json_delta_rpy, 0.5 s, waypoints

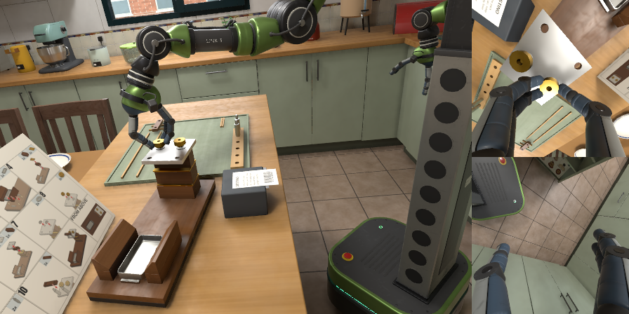R 151 -222 954, 42 -2 -91, 91 -4 42, 126, tips 0 -75 146, 12 74 147, -12 74 147. L 287 804 1050, -2 -12 -99, 17 98 -12, 20, tips 0 19 145, 12 -19 146, -12 -18 146. Base. Camera -450 1095 1386, 72 -51 -47, -63 -77 -11

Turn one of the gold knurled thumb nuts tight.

{"right": {"position": {"x": 0.1, "y": -0.3, "z": 0.0}, "index": {"index_x": 0.0, "index_y": -0.1, "index_z": 0.0}, "middle": {"middle_x": 0.0, "middle_y": -0.1, "middle_z": 0.0}}, "left": {"position": {"x": 0.0, "y": 0.1, "z": 2.8}, "rotation": {"roll": 0.0, "pitch": 0.0, "yaw": 9.5}, "grip": 0.23, "thumb": {"thumb_x": 0.0, "thumb_y": 4.2, "thumb_z": 0.5}, "index": {"index_x": 0.0, "index_y": -4.7, "index_z": 0.3}, "middle": {"middle_x": 0.0, "middle_y": -4.7, "middle_z": 0.4}}, "base": {"forward": -0.1, "left": 0.0, "turn_left": 0.0}}
